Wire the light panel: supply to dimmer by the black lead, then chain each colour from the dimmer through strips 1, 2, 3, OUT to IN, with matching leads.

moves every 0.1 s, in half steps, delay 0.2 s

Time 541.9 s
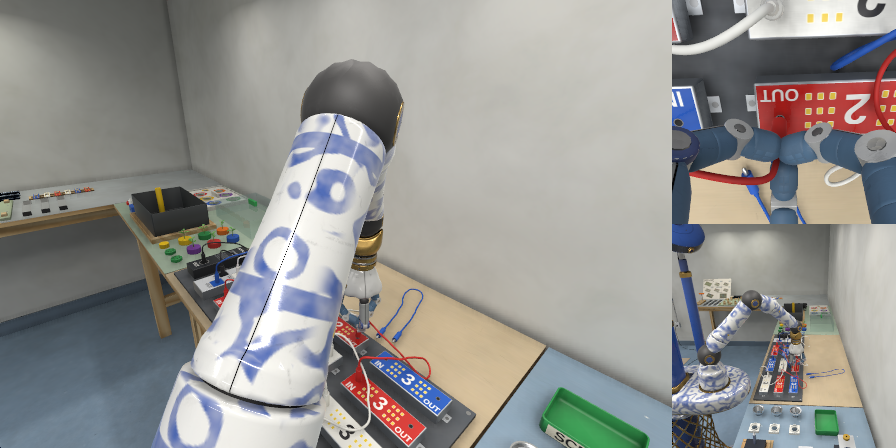C521 R516613396500600500482500598001t500489633i503501634m489506633e506501333

Rt500506496i495497494m508496495
Rt500507496i494496494m509495495
Rt500508495i492495492m510494493
R500506500
R500512500m511494492
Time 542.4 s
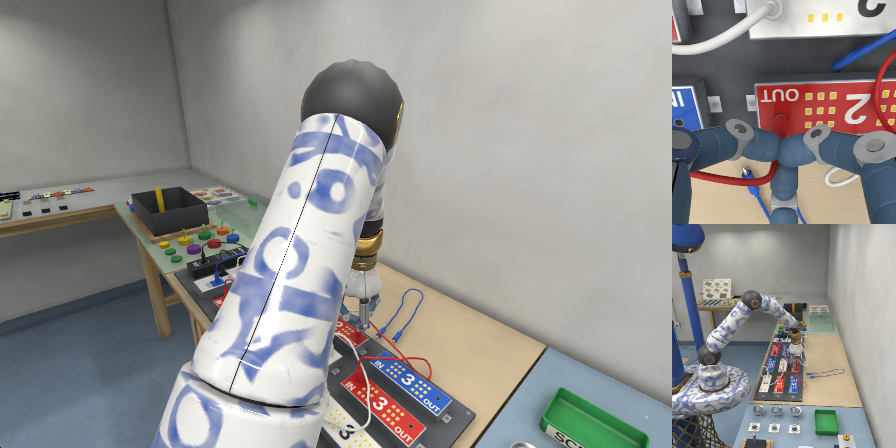C521 R516613396500600500482500598001t500490633i502502633m490506633e506500333

R497518499t500509495i491494492m511493492
R497526499t500510494i490493491m513492491
R497530499t500511493i488493490m514492490
R498532501i488492489m515491488
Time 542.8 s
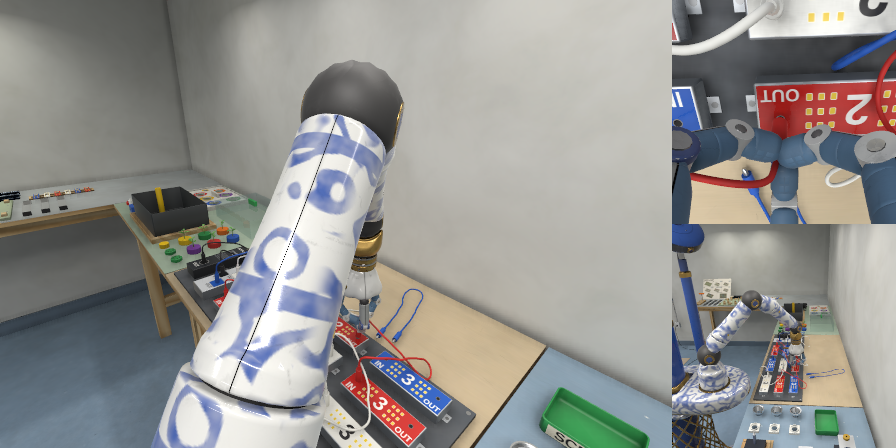C521 R516614396500600500482500598002t500490633i503502632m489507633e506501333

R497534499
R499534498
R499534498
hold
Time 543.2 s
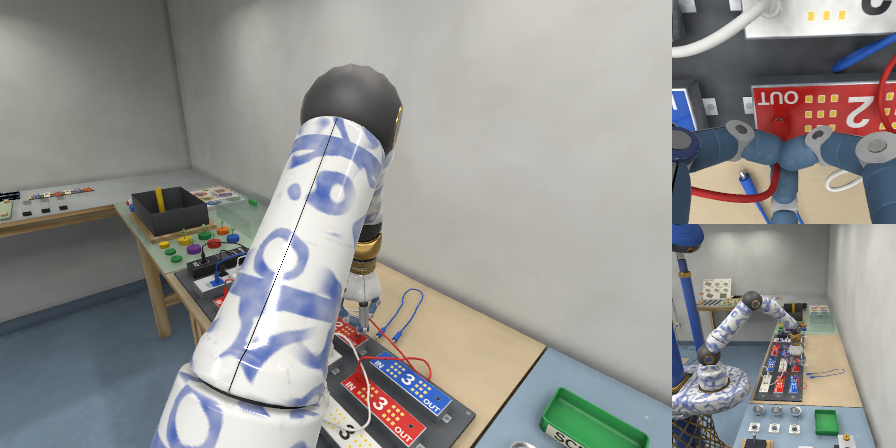C521 R516615397501600501482499598003t500491630i502503630m487508632e506502334

hold
R499524498
R499518498495500504500
R499512498
R499508498
R498506496
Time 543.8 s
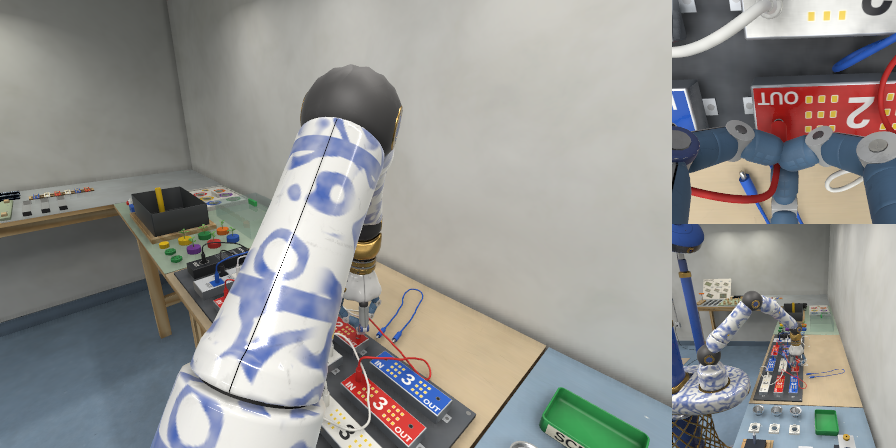C521 R516615397500600500482500598003t500491631i502503630m487508632e506502334

R499506494
R501508493
R502508490
R501510493
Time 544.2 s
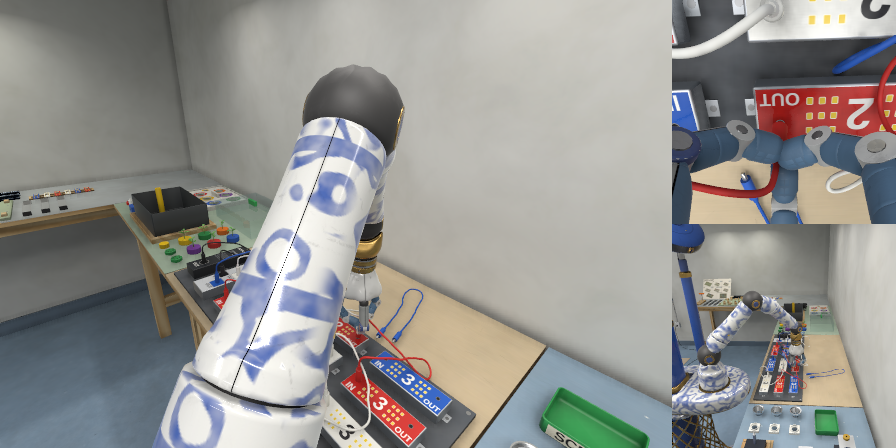C521 R516614396499600499482501598002t500491632i502503631m488508633e506501333

R501512497
R500516500
R499522498
R499526498
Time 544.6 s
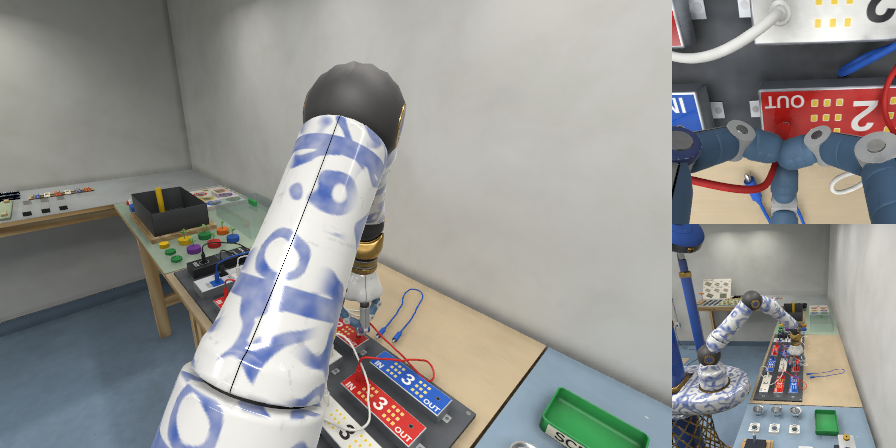C521 R516614395499600500482500598002t500491632i502503631m488507632e506501333

R499530498
R499534498
R499536498
R499538498
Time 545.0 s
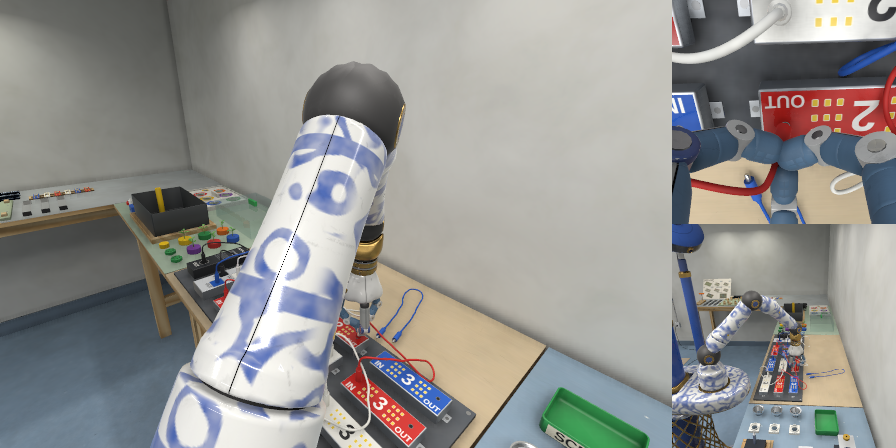C521 R516615395500600500482500598003t500491631i502503630m487507631e506501333

R499540498
hold
hold
R497518499t500508497i491494495m513492494
R497502499t500503499i497498498m505497498
